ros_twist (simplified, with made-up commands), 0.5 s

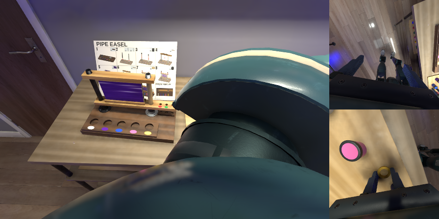R 16 -488 22, -1 0 -100, -30 95 0, 34. L 376 180 337, 0 0 -100, 0 -100 0, 110. Base. Head -56 48. Camera 73 -65 583, 37 -55 -74, -83 -56 0

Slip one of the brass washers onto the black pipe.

right_twist: {linear: {x: 0.074, y: 0.048, z: 0.120}, angular: {x: 0.00, y: 0.00, z: 0.00}}
right_gripper: {position: 0.000}
left_twist: {linear: {x: 0.000, y: 0.000, z: 0.000}, angular: {x: 0.00, y: 0.00, z: 0.00}}
left_gripper: {position: 0.110}
cmd_vel: {linear: {x: 0.000, y: 0.000}, angular: {z: 0.000}}
head: {pan: 0.00, tilt: 0.00}
